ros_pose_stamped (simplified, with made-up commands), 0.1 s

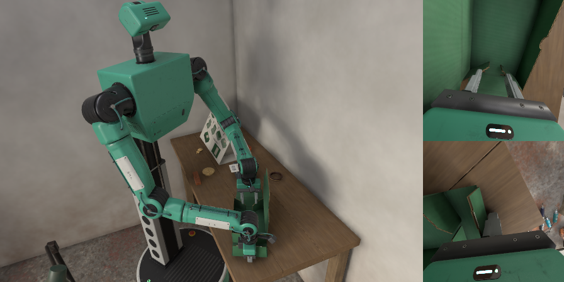R 541 -84 14, 0 0 -100, 47 -88 0, 0. L 404 168 70, 2 -1 -100, -88 -48 -1, 54. Base. Camera 910 -731 1016, -54 68 -50, 81 57 -9
right_pose: {position: {x: 0.5411, y: -0.0843, z: 0.0141}, orientation: {x: -0.970, y: -0.244, z: -0.002, w: 0.001}}
right_gripper: {position: 0.0000}
left_pose: {position: {x: 0.4037, y: 0.1681, z: 0.0704}, orientation: {x: -0.861, y: 0.508, z: -0.010, w: 0.002}}
left_gripper: {position: 0.0539}
base: {forward: 0.0000, left: 0.0000, turn_left: 0.000}

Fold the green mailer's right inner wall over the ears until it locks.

right_pose: {position: {x: 0.5408, y: -0.0829, z: 0.0191}, orientation: {x: -0.970, y: -0.244, z: 0.000, w: 0.015}}
left_pose: {position: {x: 0.3986, y: 0.1707, z: 0.0579}, orientation: {x: -0.860, y: 0.511, z: -0.001, w: -0.002}}
left_gripper: {position: 0.0558}
base: {forward: 0.0000, left: -0.0001, turn_left: 0.000}
